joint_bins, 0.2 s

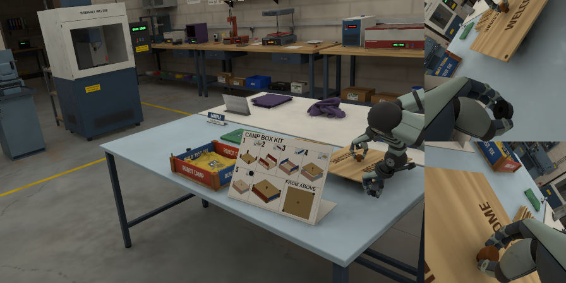R joints 110 25 47 75 34 1 -42, 658 -185 891, 0 0 -100, 99 14 0, 20, tips 13 22 104, 20 53 105, 5 56 105, -8 36 47. L joints 121 24 49 126 45 28 -13, 456 82 885, -1 0 -100, -96 28 1, 19, tips 13 -22 104, 21 -56 106, 5 -52 105, -8 -36 47. Torso joints 706. Base. Camera -136 1330 1613, 72 -60 -34, -67 -74 -10

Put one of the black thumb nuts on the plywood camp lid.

135 132 128 139 132 131 131 15 128 128 128 128 128 128 128 128 128 128 128 128 134 128 130 132 132 124 134 13 128 128 128 128 128 128 128 128 128 128 128 128 128 128 128 128
